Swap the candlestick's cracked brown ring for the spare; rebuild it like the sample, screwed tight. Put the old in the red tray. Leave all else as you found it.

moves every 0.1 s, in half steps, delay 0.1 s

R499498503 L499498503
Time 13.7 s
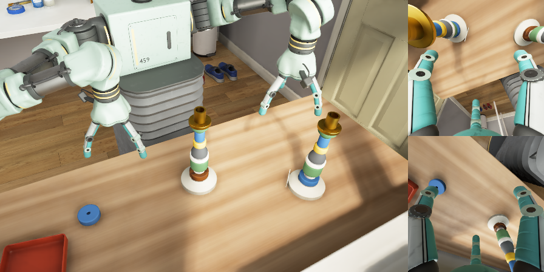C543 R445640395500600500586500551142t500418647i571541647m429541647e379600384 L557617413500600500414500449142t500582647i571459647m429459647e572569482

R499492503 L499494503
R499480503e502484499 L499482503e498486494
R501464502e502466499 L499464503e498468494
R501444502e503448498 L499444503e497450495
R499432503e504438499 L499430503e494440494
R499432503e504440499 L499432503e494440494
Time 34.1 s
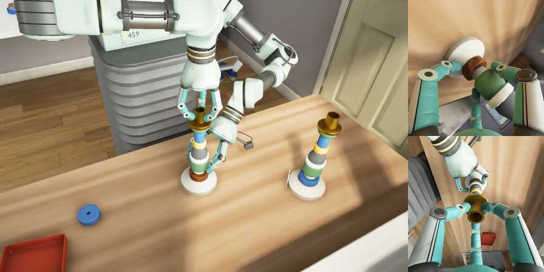C543 R499615397500600499497499400025t500480646i517510646m481510646e430551386 L502666400451567444543463418065t500540647i535480646m465480647e569629492

R497496499501352502500
R497496499501358502500t500506498i494494497m507496497
R497496499500396500500i494495497
R497498499500438500500i493496497
R497498499t500507497
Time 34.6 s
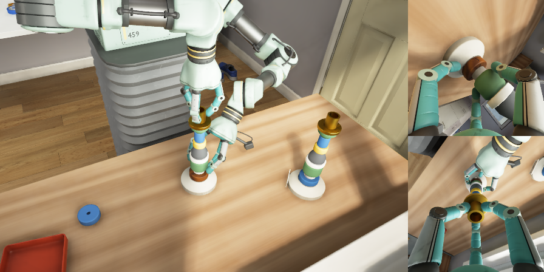C543 R499615397500600500576500435026t500479647i518509646m481510646e430548387 L502666400451567444543463418065t500540647i535480646m465480647e569628492

hold
hold
hold
R497498499500502500500t500505498i495497498m505497498
R497498499500508500500t500502499i498499499m502499499
R497498499500526500500t500499500i501500500m499500500
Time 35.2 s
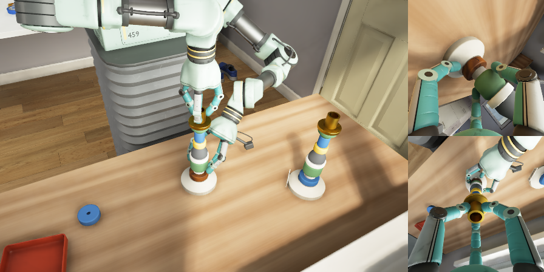C543 R499615397500600500580500440026t500479646i518509646m481510646e430548387 L502666400451567444543463418065t500540647i535480646m465480647e569628492

R499498498500550500500t500498500i502501500m498501500
R499498498500586500500t500497500i503502500m497502500
R497498499500618500500t500497500
R497498499500640500500m499501500
R497498499499650498500i501501500e500522493
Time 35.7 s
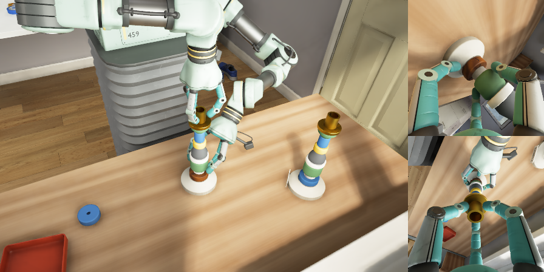C543 R499615396500600500552500415033t500476647i521511646m478512646e430548387 L502666400451567444543463418065t500540647i535480646m465480647e569628492

R497498499499654498500t500499500i501501500
R497500499499654498500m500501500
R497498499500656500500
R497500499500656500500i500501500
R498498501500656500500
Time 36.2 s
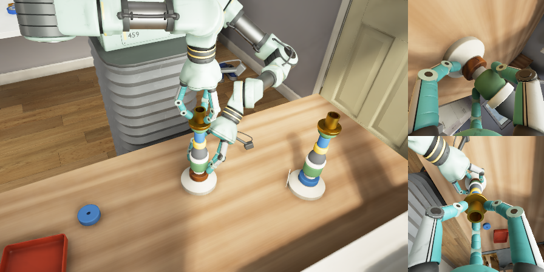C543 R499615396499600500446499416036t500474647i523512646m478513646e430552385 L502666400451567444543463418065t500540647i535480646m465480647e569629492

R498498501499656498500
R498498501499656498500
R497498499499656498500e500526493
R497500499500656500500
R497500499500656500500
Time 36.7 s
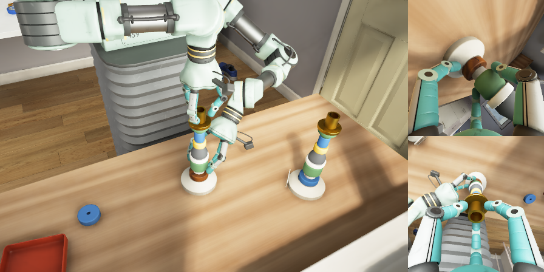C543 R499615397500600500400500504036t500474647i522513646m478513646e430556384 L502666400451567444543463418065t500540647i535480646m465480647e569629492

R497500499500656500500
R498498501500656500500
R497498499499656498500e506534494
R497498499500656500500
R497500499500656500500
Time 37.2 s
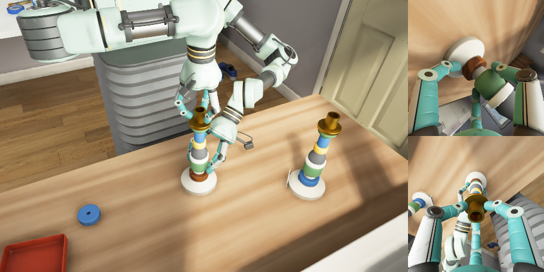C543 R499615396500600500444500583036t500474647i522513646m478513646e430560383 L502666400451567444543463418065t500540647i535480647m465480647e569629492

R497500499500656500500
R498498501500656500500
R498498501500656500500
R498498501500656500500 Li527487500
R497500499500656500500
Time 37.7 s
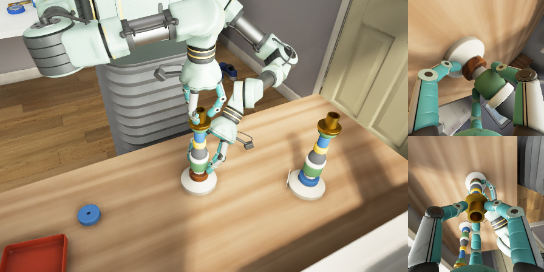C543 R499615397500600500543500590036t500474647i522513646m478513646e431566382 L502666400451567444543463418065t500540647i535480646m465480647e569629492

R497498499500654500500e506542498
R497498499500654500500
R497498499500656500500
R497500499500648500500
R497500499500610500500
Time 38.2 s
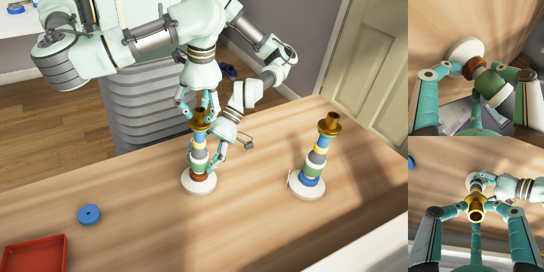C543 R499615397500600500600500509036t500474647i522513646m478513646e433574382 L502666400451567444543463418065t500540647i535480647m465480647e569628492

R498498501500564500500 Li528488500
R498498501
hold
hold
hold
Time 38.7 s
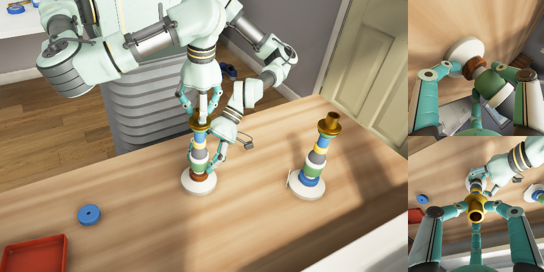C543 R499615397500600500592500461036t500474647i522513646m478513646e434577382 L502666400451567444543463418065t500540647i535480647m465480647e569628492

Rt500504500i497498500m503498500
R497500499499498498500t500505500i496498500m504497500
R497500499499496498500t500505500i496498500
Rt500505500i496498500m504497500
R499498498500496500500t500500499i496498500m499500500
R499498498500488500500t500502499i499499499m501499499
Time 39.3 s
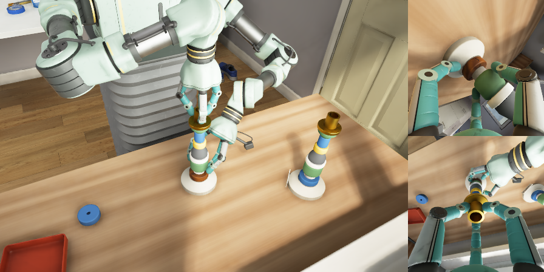C543 R499615397500600500593500463027t500479647i519511647m481511647e434577382 L502666400451567444543463418065t500540647i535480647m465480647e569628492

R499498498500452500500t500506498i495496497m506496497
R499498498500410500500t500509497i492495496m510495496
R496498498500376500500
R499498498500360500500
R499498498500354500500e493470500
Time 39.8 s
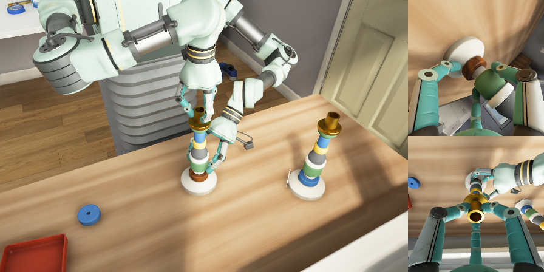C543 R499615397500600500600500499025t500480647i517510646m482510646e433574382 L502666400451567444543463418065t500540647i535480647m465480647e569628492

R499498498500352500500
R497498499500350500500
R497498499500350500500t500508497i491494496m509495496
R497498499500350500500 Li527487500
R497498499500350500500
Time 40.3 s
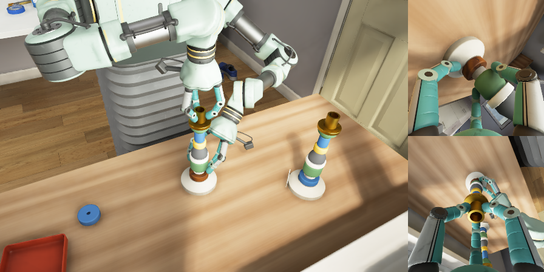C543 R499615396500600500557500582025t500480647i517511646m483510646e431568382 L502666400451567444543463418065t500540647i535480647m465480647e569629492

R497498499500350500500
R497498499500350500500
R497498499500350500500
R499498498500350500500e501478504
R497498499500350500500
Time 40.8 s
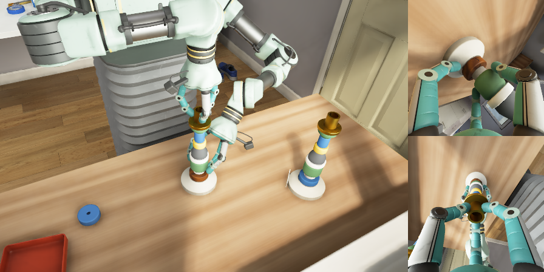C543 R499615396500600500452500588025t500480647i517511646m482510646e430560383 L502666400451567444543463418065t500540647i535480647m465480647e569629492

R497498499500350500500t500508496i491493495m510494495
R497498499500350500500t500509496
R497498499500350500500m511494495
R497498499500350500500i490493495
R497498499500350500500 Li528487500
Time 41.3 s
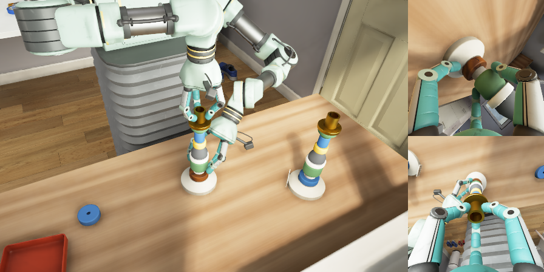C543 R499615396500600500400500507024t500480646i517510646m482510646e430555384 L502666400451567444543463418065t500540647i535480647m465480647e569629492

R497498499500350500500t500510496i490492494m512494494
R497498499500350500500
R497498499500350500500
R497498499500350500500e503490505
R497498499500350500500
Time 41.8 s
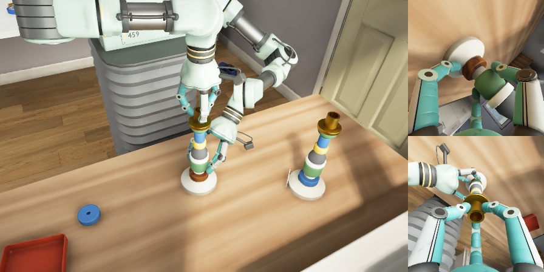C543 R499615396500600500432500426024t500480646i517510646m483510646e430552385 L502666400451567444543463418065t500540647i535480647m465480647e569629492

R499498498500350500500
R499498498500350500500
R497498499500350500500
R497498499500350500500
R497498499500356500500
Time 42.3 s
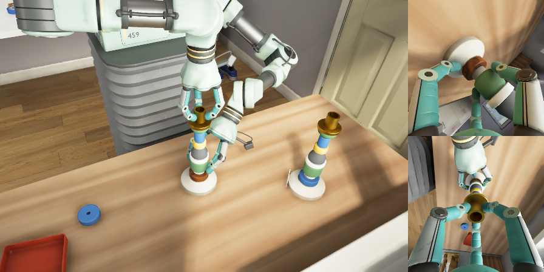C543 R499615396500600500525500403024t500480646i517510646m483510646e430549386 L502666400451567444543463418065t500540647i535480647m465480647e569629492

R497498499500394500500
R499498498500436500500
Rt500507497i493495497m507495497
hold
hold
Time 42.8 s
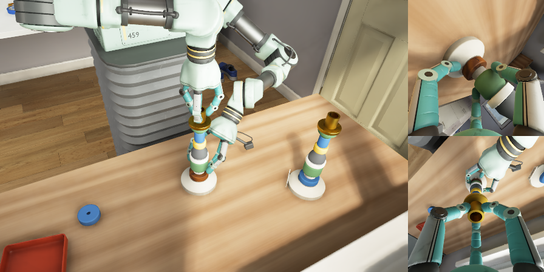C543 R499615396500600500579500439024t500480646i517510646m483510646e430547387 L502666400451567444543463418065t500540647i535480647m465480647e569629492

R497498499
Rt500506498i494496498m506497498
R497498499500504500500t500502499i498499499m502499499
R497498499500508500500t500499500i501500500m499500500
R497498499500526500500t500498500i502501500m498501500
R497498499500550500500t500497500i503502500m497502500 Li528486500
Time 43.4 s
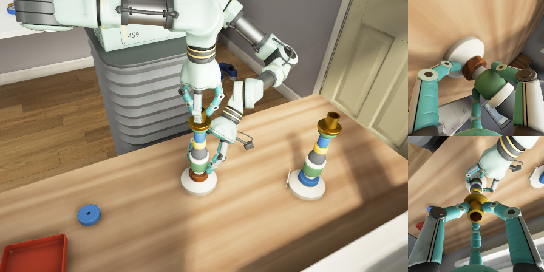C543 R499615396500600500579500438028t500478647i519511646m481511646e430547387 L502666400451567444543463418065t500540647i535480647m465480647e569629492

R498498501500588500500t500497500
R498498501499618498500m498501500
R498498501499640498500i501501500e500518493
R497498499499650498500t500499500m499501500
R497498499500654500500
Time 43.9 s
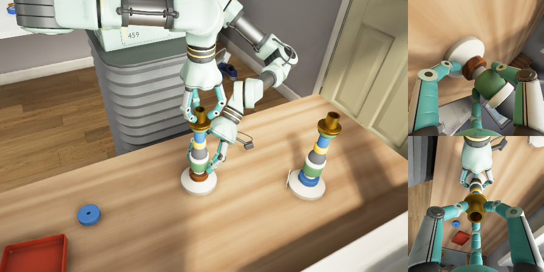C543 R499615396500600499525499403034t500475647i521513646m479512646e430548386 L502666400451567444543463418065t500540647i535480647m465480647e569629492

R497500499500656500500i501500500
R497500499500656500500
R497500499500656500500
R497498499500656500500
R498498501499656498500e503524493
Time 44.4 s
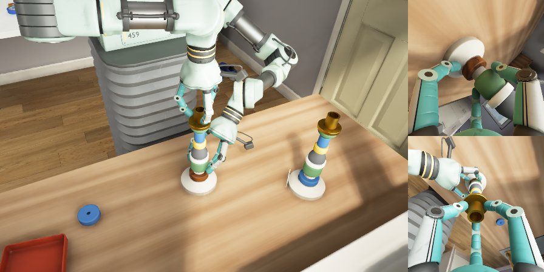C543 R499615396500600500429499429036t500474647i522513647m478513646e430551385 L502666400451567444543463418065t500540647i535480647m465480647e569629492

R498498501499656498500
R498498501499656498500
R497498499500656500500
R499498498500656500500
R497500499500656500500
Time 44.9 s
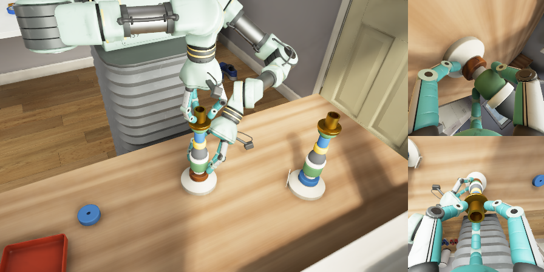C543 R499615396500600500403500525036t500474647i522513647m478513646e430556384 L502666400451567444543463418065t500540647i535480647m465480647e569629492

R498500501499656498500
R498500501499656498500e503534493
R497498499500656500500
R497498499502656499500
R497498499502656499500
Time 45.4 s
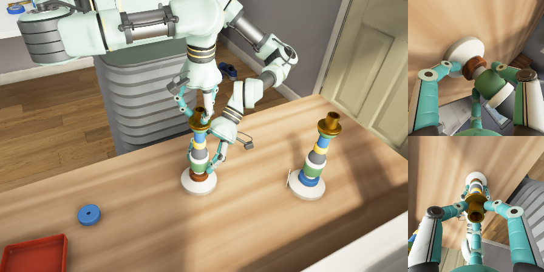C543 R499615396500600499473500596036t500474647i522513647m478513646e430561383 L502666400451567444543463418065t500540647i535480647m465480647e569629492

R498498501500654500500
R497498499500654500500
R497500499500656500500e511540498
R499500498500656500500
R498500501500656500500
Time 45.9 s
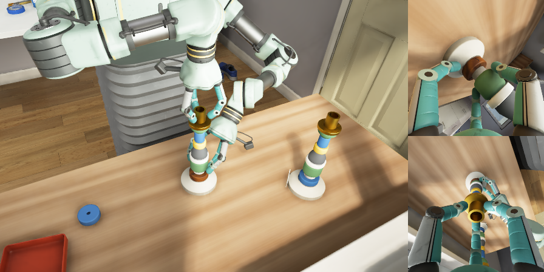C543 R499615396500600500569500573036t500474647i522513647m478513646e431567382 L502666400451567444543463418065t500540647i535480647m465480647e569629492

R500498500500656500500
R497498499500656500500
R497498499500648500500
R497498499500610500500
hold
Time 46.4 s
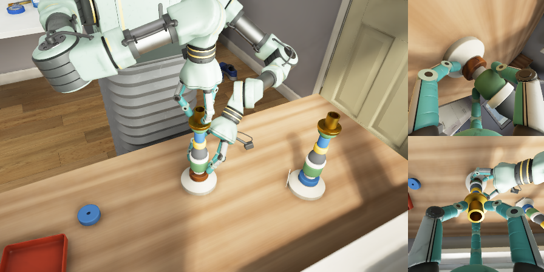C543 R499615396500600500598500479036t500474647i522513647m478513646e433574382 L502666400451567444543463418065t500540647i535480647m465480647e569629492

hold
hold
hold
hold
Rt500505500i496498500m503498500
R497500499499498498500t500506500m504498500
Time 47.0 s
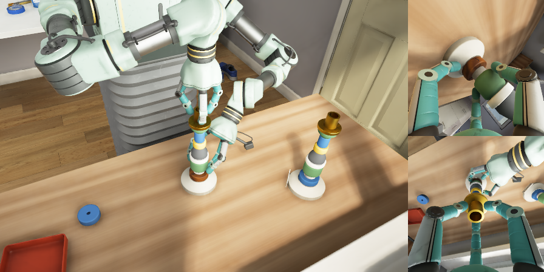C543 R499615396500600500592500461036t500474647i522513647m478513646e434576382 L502666400451567444543463418065t500540647i535480647m465480647e569629492

R497500499499496498500t500506500i496498500m504498500
Rt500501500i496498500m504498500
R497498499500496500500i499500500m501499500
R497498499500488500500t500506498i495497498m504497498
R497498499500452500500t500510496i491495495m509495495
